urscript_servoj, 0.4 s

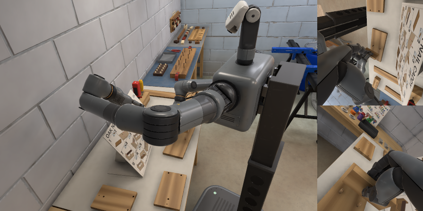R joints 21 36 -49 128 70 -71 -40, 334 50 115, -3 16 -99, -31 94 17, 9, tips 17 30 123, 24 57 124, 6 55 125, -13 54 121. L joints 32 109 -38 101 -31 80 -16, 475 292 371, 55 -67 -50, 79 22 58, 96, tips 17 31 110, 31 -124 111, 6 -125 113, -20 -125 109. Torso joints 759. Base. Camera -159 823 892, 52 -64 -57, -81 -58 -8
servoj([0.3725, 0.6232, -0.8486, 2.2408, 1.2195, -1.2352, -0.6943]) # right
rq_move(231) # right
set_thumb([0.017, 0.030, 0.123]) # right
set_index([0.024, 0.057, 0.124]) # right
set_middle([0.006, 0.055, 0.125]) # right
set_ring([-0.013, 0.054, 0.121]) # right
servoj([0.5659, 1.8955, -0.6714, 1.7705, -0.5350, 1.3889, -0.2749]) # left
rq_move(0) # left
set_thumb([0.017, 0.031, 0.110]) # left
set_index([0.031, -0.124, 0.111]) # left
set_middle([0.006, -0.125, 0.113]) # left
set_ring([-0.020, -0.125, 0.109]) # left
set_torso([0.759])
set_base([0.000, 0.000, 0.0000])

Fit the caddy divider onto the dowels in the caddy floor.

servoj([0.3405, 0.6165, -0.8933, 2.2003, 1.1830, -1.1953, -0.7210]) # right
rq_move(255) # right
set_thumb([0.025, 0.078, 0.094]) # right
set_index([0.022, 0.028, 0.108]) # right
set_middle([0.006, 0.036, 0.114]) # right
set_ring([-0.013, 0.049, 0.118]) # right
servoj([0.5647, 1.8982, -0.6722, 1.7714, -0.5331, 1.3879, -0.2778]) # left
set_index([0.031, -0.125, 0.111]) # left
set_base([0.000, 0.000, 0.0004])
